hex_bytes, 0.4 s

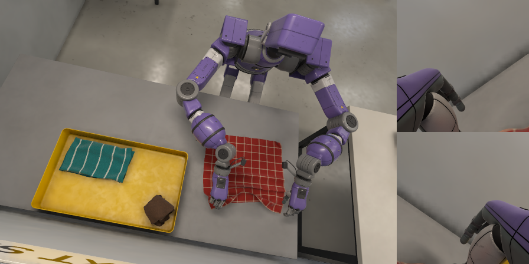R 198 996 83, -5 93 -36, -14 -36 -92, 21, tips 15 22 124, 16 72 125, 6 44 73, -10 40 65. L 491 998 58, -6 95 -32, 18 32 93, 24, tips 15 -19 125, 15 -73 125, 6 -44 74, -10 -40 66. Base. Camera 1882, 11 93 36, 99 -12 0

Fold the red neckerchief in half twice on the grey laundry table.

8128E39456787DC821C6C8058177F98038047FD8017F88088008127FD79D76390895A7F57CEC827FF7EF8008028118008017FF809806800808800800800
